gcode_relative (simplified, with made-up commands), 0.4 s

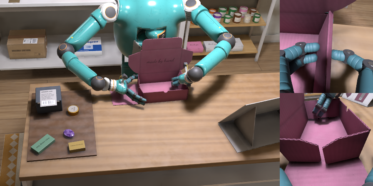R 497 -92 41, -4 97 -25, 100 4 -3, 126, tips 0 -98 129, 12 98 132, -12 98 131. L 442 124 25, -64 -8 -76, -8 100 -4, 19, tips 0 15 127, 12 -19 131, -12 -23 130. Base. Camera 1993 -357 1373, -73 12 -67, 13 99 5

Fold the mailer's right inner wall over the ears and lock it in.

T2 G91 G1 X0.3 Y-0.4 Z-2.5 A0.0 B0.0 C0.0 S0.0
T2 M100 (thumb) 0.0 -13.6 -7.6
T2 M100 (index) 0.0 14.1 -7.1
T2 M100 (middle) 0.0 13.8 -6.2
